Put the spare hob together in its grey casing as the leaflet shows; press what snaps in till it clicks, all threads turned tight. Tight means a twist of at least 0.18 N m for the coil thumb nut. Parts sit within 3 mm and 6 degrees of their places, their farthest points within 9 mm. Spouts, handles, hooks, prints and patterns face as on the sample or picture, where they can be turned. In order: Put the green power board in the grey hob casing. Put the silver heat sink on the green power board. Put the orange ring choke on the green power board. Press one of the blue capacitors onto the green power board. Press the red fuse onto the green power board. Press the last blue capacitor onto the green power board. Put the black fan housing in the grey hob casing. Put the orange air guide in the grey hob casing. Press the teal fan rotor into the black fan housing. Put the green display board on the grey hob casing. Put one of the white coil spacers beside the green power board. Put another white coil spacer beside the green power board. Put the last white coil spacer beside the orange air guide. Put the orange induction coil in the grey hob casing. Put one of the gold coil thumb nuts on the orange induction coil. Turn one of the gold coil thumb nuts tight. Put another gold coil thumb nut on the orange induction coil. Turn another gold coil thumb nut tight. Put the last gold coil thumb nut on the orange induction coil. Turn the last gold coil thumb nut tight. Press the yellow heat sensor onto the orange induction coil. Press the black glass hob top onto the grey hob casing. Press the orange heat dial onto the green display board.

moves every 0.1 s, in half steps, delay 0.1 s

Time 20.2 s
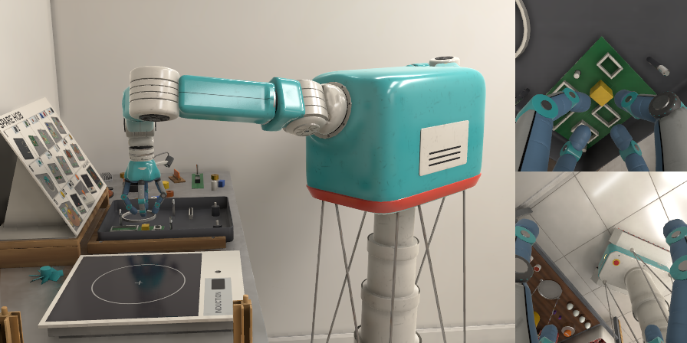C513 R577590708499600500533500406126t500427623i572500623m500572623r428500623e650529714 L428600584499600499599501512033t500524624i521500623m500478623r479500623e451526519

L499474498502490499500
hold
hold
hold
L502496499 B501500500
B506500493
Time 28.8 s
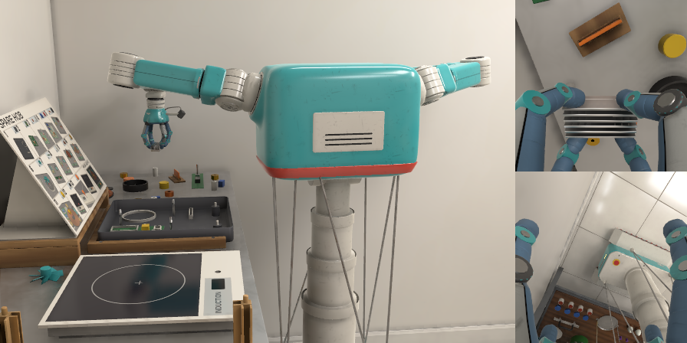C513 R612590752499600500479500402126t500427623i572500623m500572623r428500623e677529720 L413590728500600500564501423039t500527622i527500622m500474622r473500622e406523657

hold
hold
hold
B497500504
B490500514
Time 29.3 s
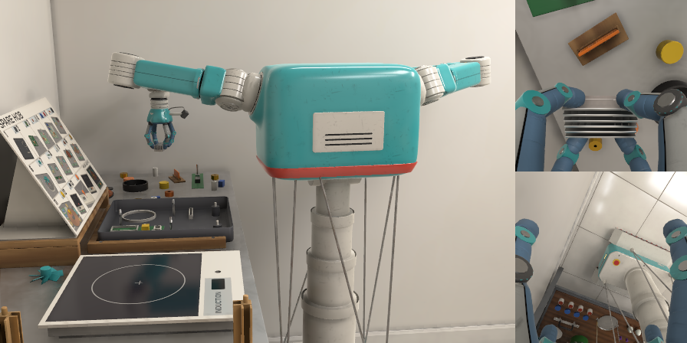C513 R611590752499600500479500402126t500427623i572500623m500572623r428500623e677529720 L415590728500600500562500422039t500527622i527500622m500474622r473500622e406523658

B480500529
R500494494 L499494491 B469500543
R500496496 B461500556
R499496497 L500496496 B455501568
R497498501 L499498497 B450502578
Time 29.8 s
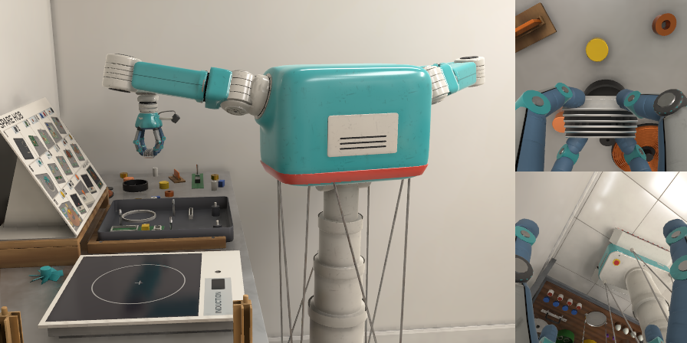C513 R602589744499600500491500400126t500427623i572500623m500572623r428500623e672529720 L411589695500600500571500430039t500527622i527500622m500474622r473500622e410523630

B449502585
R501498498 B451503589
B456504589
L497500501500498500500 B462504585
L500498500 B470505574
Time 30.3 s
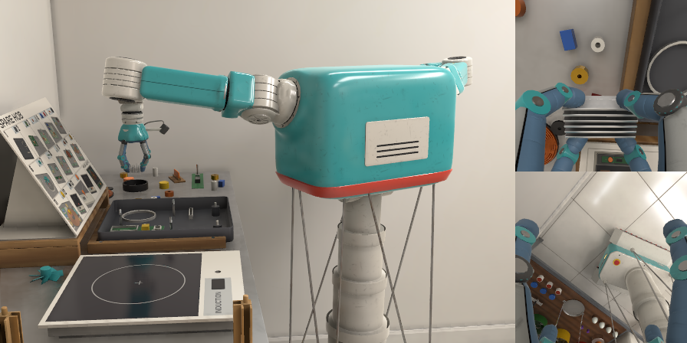C513 R588589728499600500512500401126t500427623i572500623m500572623r428500623e662529719 L411590640500600500584500446039t500527622i527500622m500474622r473500622e424523576

L500498503500500500500 B481507558
R500500503 L500498506 B493508543
hold
L499498504
R507498499 L504496504
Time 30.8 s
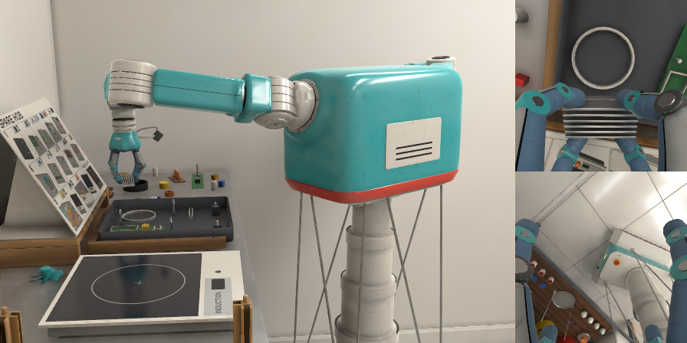C513 R577590724500600500524500403126t500427623i572500623m500572623r428500623e651529723 L411590616500600500590500457039t500527622i527500622m500474622r473500622e435523549

R507494496
hold
hold
hold
Li482501493m501518493r518501493
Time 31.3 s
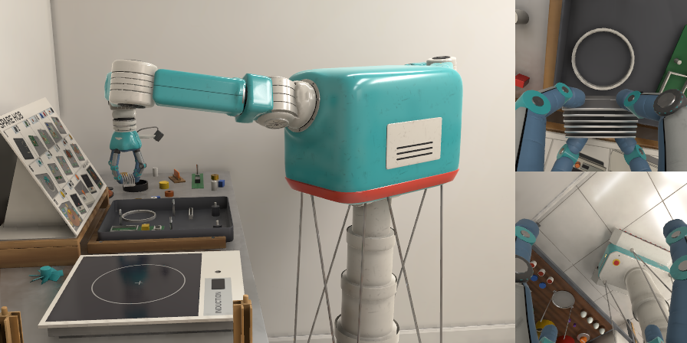C513 R578590724499600500524500403126t500427623i572500623m500572623r428500623e651529723 L412590616500600500590500457039t500527622i527500622m500474622r473500622e435523549

hold
L501498499500498500500 B500500500
L501500490500486500500
L503500477500472500500
L503504469500456500500
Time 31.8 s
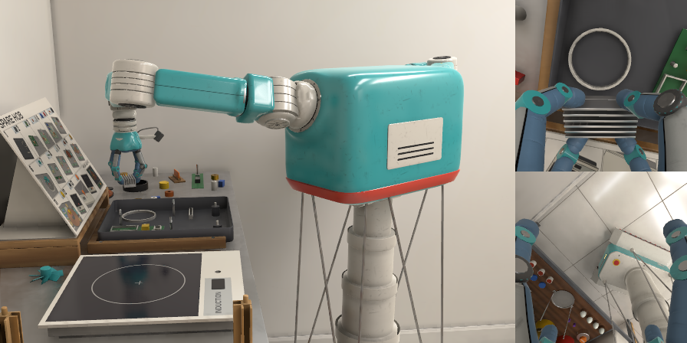C513 R578589723499600500524500403126t500427623i572500623m500572623r428500623e651529723 L412590614500600500593500464039t500527622i527500622m500474623r473500622e435523548

L503508463500444500500
L504506456500438500500
L507506453501434501500
L505508452501434501500
L504512450500434500500
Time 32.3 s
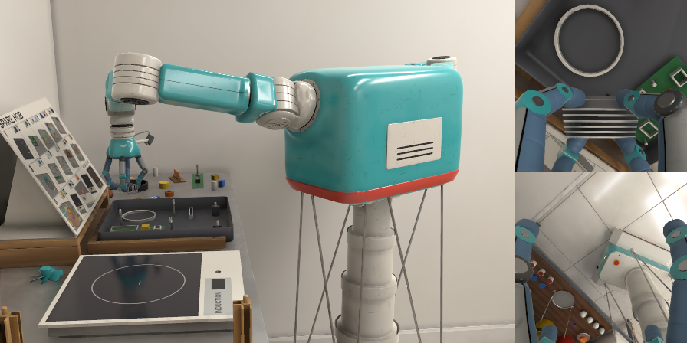C513 R578589723499600500524500403126t500427623i572500623m500572623r428500623e651529723 L413593604499600500598501517039t500527622i527500622m500474623r473500622e438520540

L504514453500434500500
L504514456500434500500
L505514460500436500500
L504518465500440500500
L503530466500462500500
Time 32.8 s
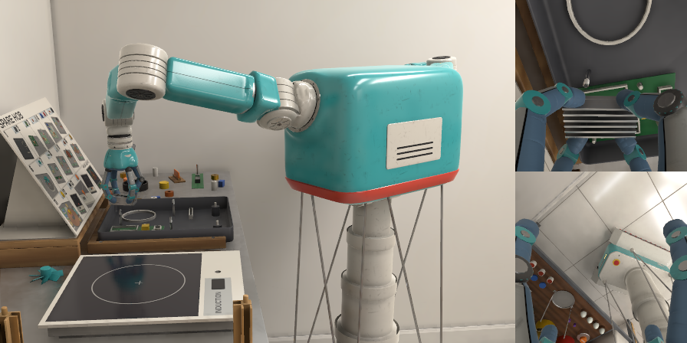C513 R578589724499600500524500403126t500427623i572500623m500572623r428500623e651529723 L414597592499600500571500571039t500527622i527500622m500474623r473500622e443516533

L503538469500486500500
L503540477
L503534489
L501518499
L500504500
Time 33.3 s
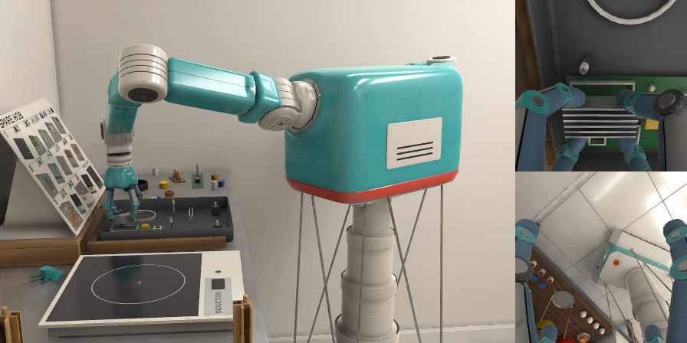C513 R578589724499600500524500403126t500427623i572500623m500572623r428500623e651529723 L414607587500600500562500578039t500527622i527500622m500474623r473500622e443517532

hold
hold
L501506501501500499500
L503514503t500487495i482501493m501518493r518501493
L504516501i482501493m501518493r518501493
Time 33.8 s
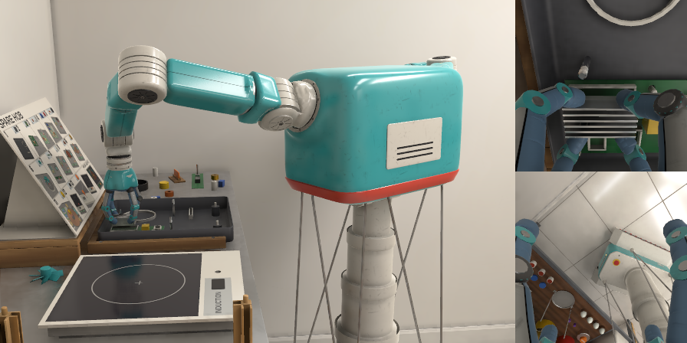C513 R578589724499600500524500403126t500427623i572500623m500572623r428500623e651529723 L414609587500600501562499578039t500527622i527500622m500474623r473500622e443518532

L503514500500498500500i482501493m501518493r518501493
L500512500i482501493m501518493r518501493
L500510500i482501493m501518493r518501493
Li482501493m501518493r518501493
Li482501493m501518493r518501493
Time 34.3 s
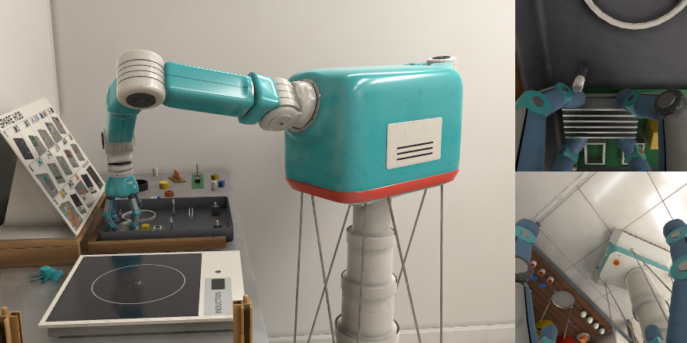C513 R578589724499600500524500403126t500427623i572500623m500572623r428500623e651529723 L414612587500600501562499579039t500527622i527500622m500474623r473500622e442520533

Li482501493m501518493r518501493
Li482501493m501518493r518501493
Li482501493m501518493r518501493 E502500
Li482501493m501518493r518501493 E519503
Li482501493m501518493r518501493 E548509
Li482501493m502518493r518501493 E578514
Li482501493m502518493r518501493 E595517
Li482501493m502518493r518501493 E592516
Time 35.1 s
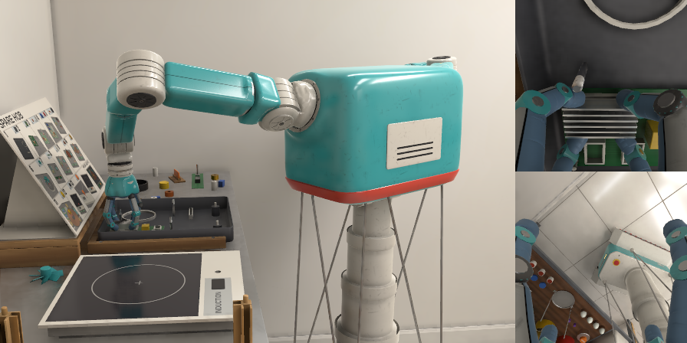C513 R578589724499600500524500403126t500427623i572500623m500572623r428500623e651529723 L414612587500600501562499579039t500527622i527500622m500474623r473500622e442520533

Li482501493m502518493r518501493 E566512
Li482501493m502518493r518501493
Li482501493m502518493r518501493
Li482501493m502518493r518501493
Li482501493m502518493r518501493
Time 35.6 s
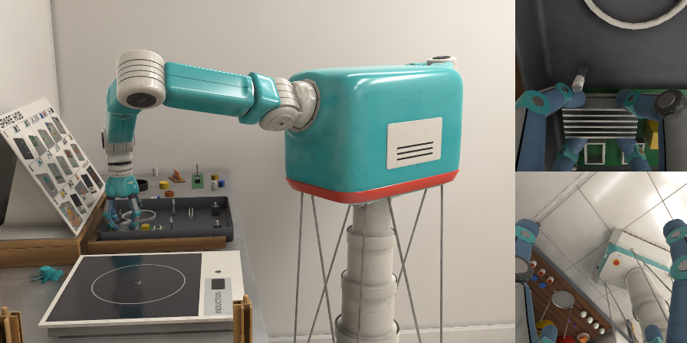C513 R578589724499600500524500403126t500427623i572500623m500572623r428500623e651529723 L414612587500600501562499579039t500527622i527500622m500474623r473500622e442520533

Li482501493m502518493r518501493
Li482501493m502518493r518501493
Lt500488495i484501494m502516494r516501494
Lt500495498i492501498m501508498r507501498
Lt500501500i501500500m500499500r499500500
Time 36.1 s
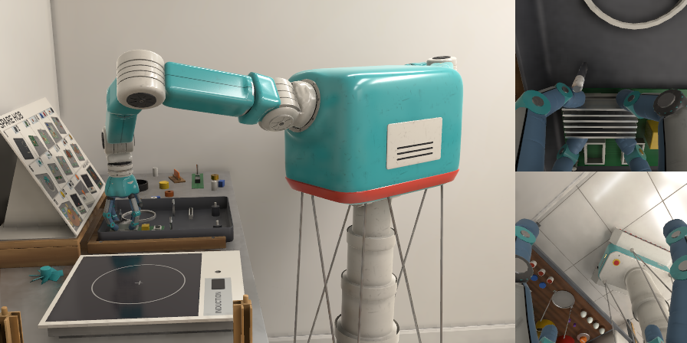C513 R578589724499600500524500403126t500427623i572500623m500572623r428500623e651529723 L414612587500600501562499579039t500527622i527500622m500474623r473500622e442520533

Lt500502500i502500500m500498500r498500500
Lt500503500i503500500m500497500r498500500
Lt500503500i503500500m500497500r497500500
Lt500506500i506500500m500492500r494500500
Li506500500m500491500r493500500
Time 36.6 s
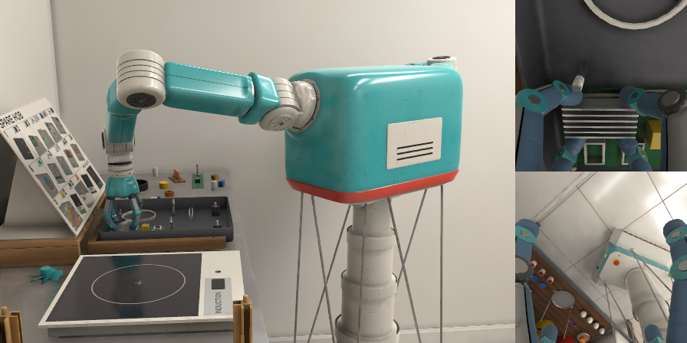C513 R578589724499600500524500403126t500427623i572500623m500572623r428500623e651529723 L414612588500600501562499579045t500530623i531500623m500471622r470500623e442520533

Li503500500m500491501r495500500
Lm500497500r498500500
hold
Lm500501500
L499494498
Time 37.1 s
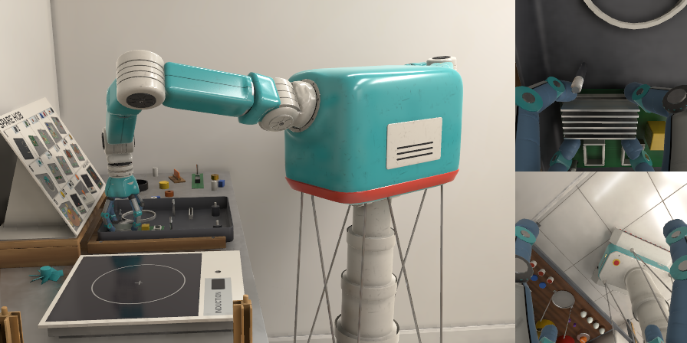C513 R578589724499600500524500403126t500427623i572500623m500572623r428500623e651529723 L415613587500600501562499579058t500535623i536500623m500463623r464500623e442520533

L499486498
L500474500
L500470500
L502470499
L502480499
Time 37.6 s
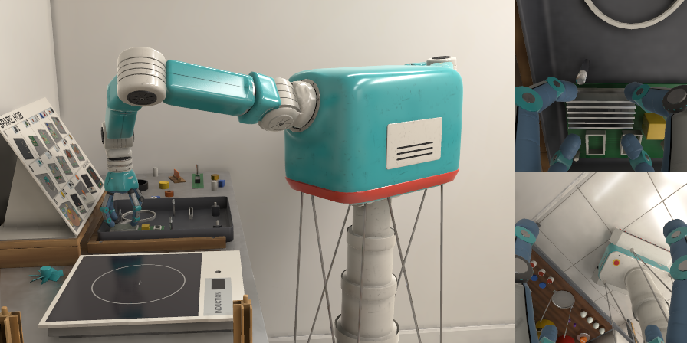C513 R578589724499600500524500403126t500427623i572500623m500572623r428500623e651529723 L414609588500600501562499579058t500535623i536500623m500464623r464500623e443518532

hold
hold
hold
L501482498i499500500m500501500r501500500
L501466504t500491500i491500500m500509500r510500500
